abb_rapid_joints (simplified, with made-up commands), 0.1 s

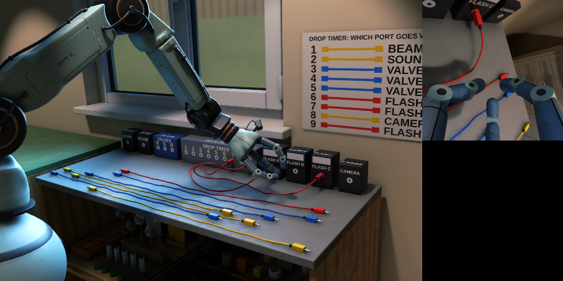R joints 13 42 97 87 -39 19, 553 -308 92, 28 -73 -62, -70 -59 39, 24, tips 0 -20 146, 17 10 146, -18 10 146. Torso joints 236. Base. Camera -403 -844 484, 76 60 -27, 61 -79 -6
MoveAbsJ [13.3,42.3,96.6,86.8,-39.0,18.7], v10, fine, tool0;
g_MoveTo 24.2;
Set_thumb [0.0,-20.2,146.5];
Set_index [17.2,9.6,146.3];
Set_middle [-17.7,10.1,146.4];
Set_torso [235.5];
Set_base [0.0,0.0,0.0];

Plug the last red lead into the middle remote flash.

MoveAbsJ [15.6,46.5,88.7,98.7,-42.1,11.8], v500, fine, tool0;
g_MoveTo 24.0;
Set_thumb [0.0,-20.1,146.4];
Set_index [16.7,9.3,146.0];
Set_middle [-17.1,10.3,146.5];
